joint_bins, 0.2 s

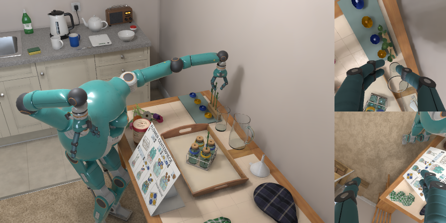R joints 50 146 -12 93 -36 108 96, 283 -429 505, 0 0 -100, 0 100 0, 126, tips 0 -75 146, 12 74 147, -12 74 147. L joints 97 81 -66 29 -90 99 -7, 505 659 250, 0 0 -100, 93 38 0, 24, tips 0 21 145, 12 -20 147, -12 -20 147. Torso joints 430. Base. Camera 1044 -1218 1454, -35 72 -59, 89 46 2

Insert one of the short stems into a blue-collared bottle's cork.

128 128 128 128 128 128 128 255 128 128 128 128 128 128 128 128 128 114 130 131 138 135 119 134 47 128 128 128 128 128 128 128 128 128 128 128 128 128
